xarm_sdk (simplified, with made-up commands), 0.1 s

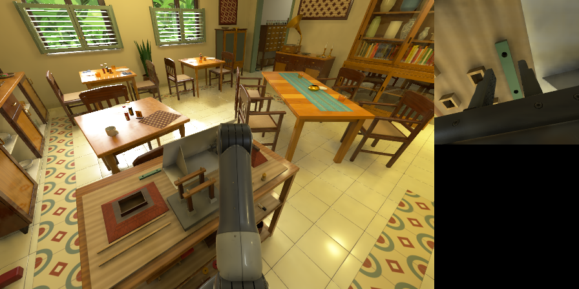R 549 -350 67, -1 0 -100, 100 -2 -1, 36. Base. Camera 12 100 719, 65 -48 -59, -59 -80 0
arm.set_servo_cartesian([549.0, -349.8, 67.3, -179.5, -0.3, 88.9])
arm.set_gripper_position(276)
base.move(0.0, 0.0, 0.0)

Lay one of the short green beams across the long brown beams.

arm.set_servo_cartesian([550.6, -352.7, 59.2, -179.8, 0.0, 88.8])
base.move(0.0, -0.3, 0.0)
